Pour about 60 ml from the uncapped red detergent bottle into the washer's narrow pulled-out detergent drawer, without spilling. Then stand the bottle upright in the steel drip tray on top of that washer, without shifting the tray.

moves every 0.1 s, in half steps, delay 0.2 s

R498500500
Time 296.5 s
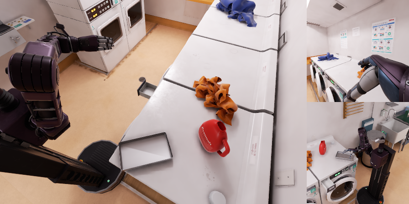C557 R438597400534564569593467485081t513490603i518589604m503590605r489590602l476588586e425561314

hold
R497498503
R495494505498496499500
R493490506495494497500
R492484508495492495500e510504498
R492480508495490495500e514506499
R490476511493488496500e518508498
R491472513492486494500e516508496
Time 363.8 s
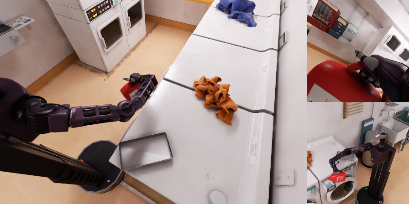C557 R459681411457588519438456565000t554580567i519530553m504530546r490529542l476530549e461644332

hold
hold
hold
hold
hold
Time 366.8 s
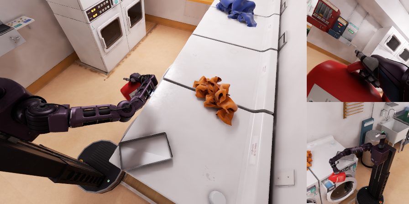C557 R459681411457588518438456565000t554580567i519530553m504530546r490529542l476530549e461644332

hold
hold
hold
hold
hold
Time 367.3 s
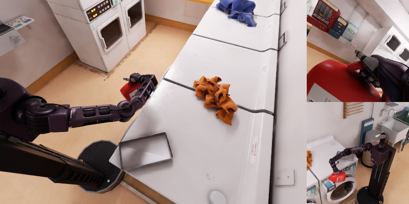C557 R459681411457588519438456565000t554580567i519530553m504530546r490529542l476530549e461644332

hold
hold
hold
hold
hold
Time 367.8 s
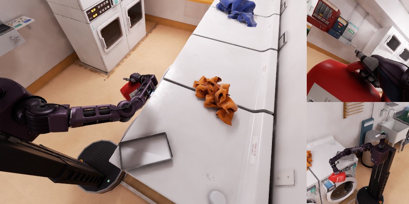C557 R459681411457588519438456565000t554580567i519530553m504530546r490529542l476530549e461644332

hold
hold
hold
hold
hold
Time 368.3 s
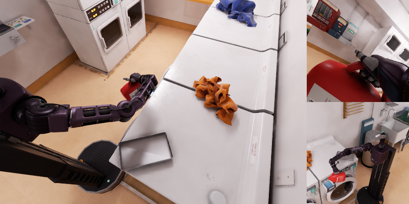C557 R458681411457588519438456565000t554580567i519530553m504530546r490529542l476530549e461644332

hold
hold
hold
hold
hold
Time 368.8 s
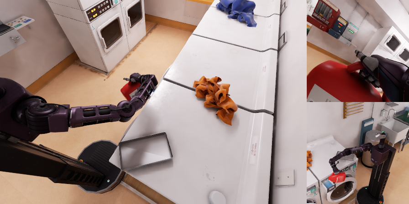C557 R458681411457588518438456565000t554580567i519530553m504530546r490529542l476530549e461644332

R495492497501500496500
R495492495504500491500
R495492495507500488500
R492490494509500486500
R492490494510500483500
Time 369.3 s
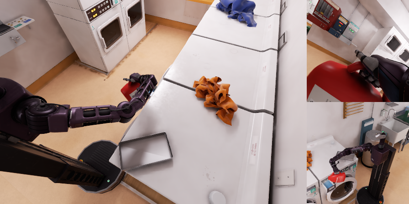C557 R458681410461590521436457564000t554580567i519530553m504530546r490529542l476530549e462644330

R490492494510500483500
R493490496510500483500
R490492494510500483500
R493490496509500486500
R493492496506500490500
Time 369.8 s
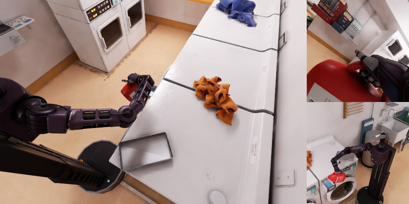C557 R457681410474592529430461560000t554580567i519530553m504530546r490529542l476530549e464643324

R497490497l500501498
hold
hold
R495492497500500498500
hold
